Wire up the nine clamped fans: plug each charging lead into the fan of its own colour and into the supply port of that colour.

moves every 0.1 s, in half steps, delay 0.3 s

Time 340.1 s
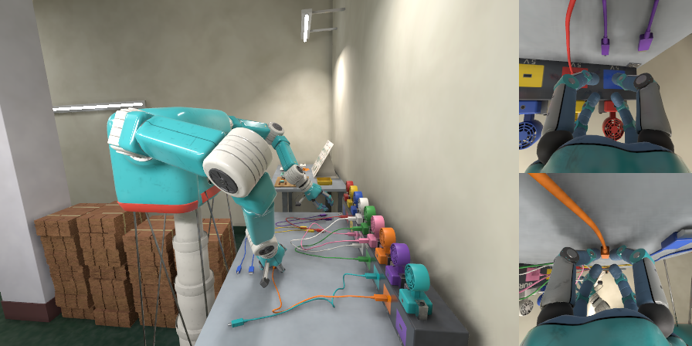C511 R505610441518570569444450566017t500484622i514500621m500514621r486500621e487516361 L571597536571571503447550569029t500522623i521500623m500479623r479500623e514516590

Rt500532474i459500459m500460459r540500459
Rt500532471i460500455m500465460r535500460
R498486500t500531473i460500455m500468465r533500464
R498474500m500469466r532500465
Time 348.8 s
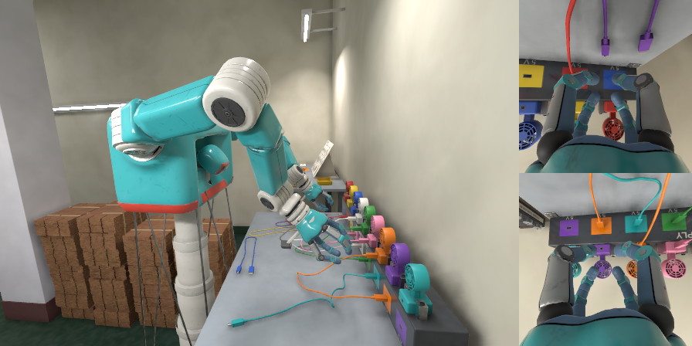C511 R543579392571567481565447555035t500475623i525500623m500524623r476500623e487488360 L571597536571571503447550569029t500522623i521500623m500479623r479500623e514516590

R462510424502512504500e441518449
R470506441500508502500
R484502468
hold
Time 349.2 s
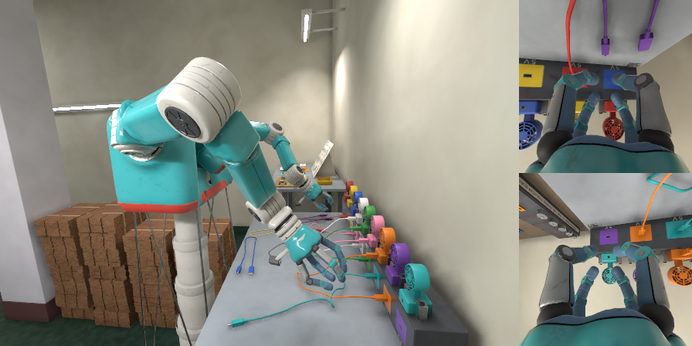C511 R532583370565570471574449544034t500476623i524500623m500524623r476500623e471492343 L571597536571571503447550569029t500522623i521500623m500479623r479500623e514516590

hold
hold
L504526499
L510554501500502500500
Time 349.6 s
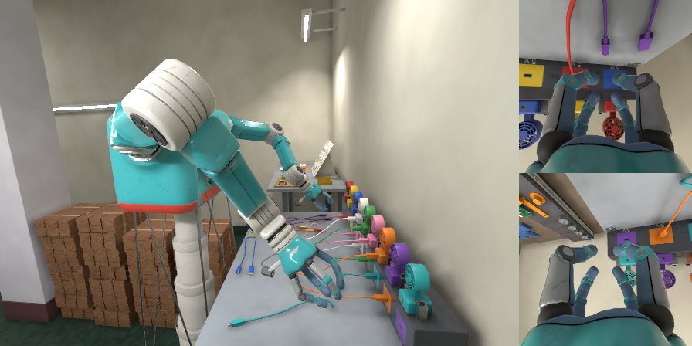C511 R529584364564571470576450542035t500476623i524500623m500524623r476500623e468493340 L570597536571571503447550569029t500522623i521500623m500479623r479500623e514516590

L508560501
L502548500500502500500t500499500
L498528500t500492497i489500496m500510496r510500496
L498512500t500498500i498500500m500502500r502500500
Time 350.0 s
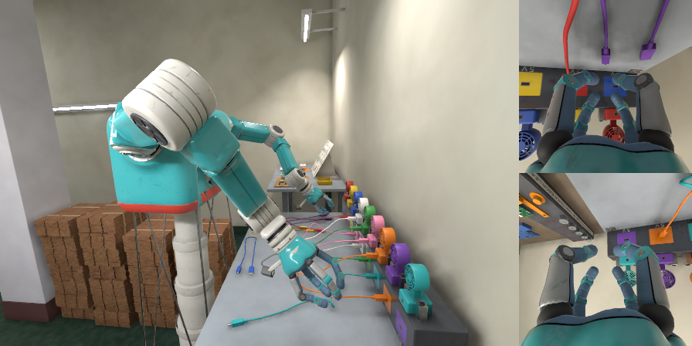C511 R529584364564571470576450542035t500476623i524500623m500524623r476500623e468493340 L572605536571571502448550569029t500522623i521500623m500479623r479500623e514522587

L500504500t500490496i485500494m500514494r514500494
Lt500488494i482500490m500517491r517500491
Lt500489495i484500492m500515493r515500493
Li487500493m500507497r507500497
